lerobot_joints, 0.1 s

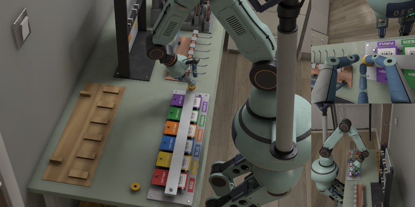R joints 8 23 124 -26 57 -43, 240 -136 895, -52 -31 -80, 42 72 -55, 16, tips 0 -19 143, 12 7 141, -13 7 141. Torso joints 255. Base. Camera 104 1310 2121, 14 -72 -68, -98 -19 0
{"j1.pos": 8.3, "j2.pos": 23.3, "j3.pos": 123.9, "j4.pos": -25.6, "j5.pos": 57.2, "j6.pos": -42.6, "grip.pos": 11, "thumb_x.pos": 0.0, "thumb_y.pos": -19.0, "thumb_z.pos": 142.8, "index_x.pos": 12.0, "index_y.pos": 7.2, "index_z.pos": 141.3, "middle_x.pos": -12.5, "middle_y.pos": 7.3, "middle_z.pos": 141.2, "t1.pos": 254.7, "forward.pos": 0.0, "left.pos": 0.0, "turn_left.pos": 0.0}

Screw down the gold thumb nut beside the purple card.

{"j1.pos": 12.4, "j2.pos": 17.5, "j3.pos": 129.7, "j4.pos": -22.3, "j5.pos": 46.0, "j6.pos": -69.6, "grip.pos": 29, "thumb_x.pos": 0.0, "thumb_y.pos": -28.6, "thumb_z.pos": 146.9, "index_x.pos": 24.3, "index_y.pos": 14.7, "index_z.pos": 146.9, "middle_x.pos": -24.8, "middle_y.pos": 14.7, "middle_z.pos": 146.9, "t1.pos": 254.7, "forward.pos": 0.0, "left.pos": 0.2, "turn_left.pos": 0.0}
